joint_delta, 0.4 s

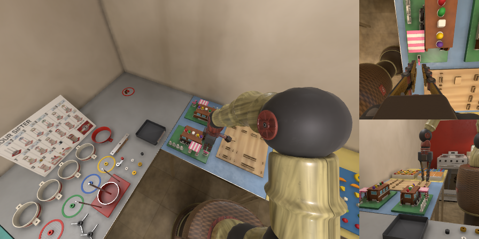R joints -16 2 39 107 -1 31 -59, 455 122 138, 1 0 -100, 97 -25 1, 16. Torso joints 273. Base. Camera 48 208 935, 58 12 -81, 21 -98 0

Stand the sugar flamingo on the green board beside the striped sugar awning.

R535433452526509594456533 B500500500
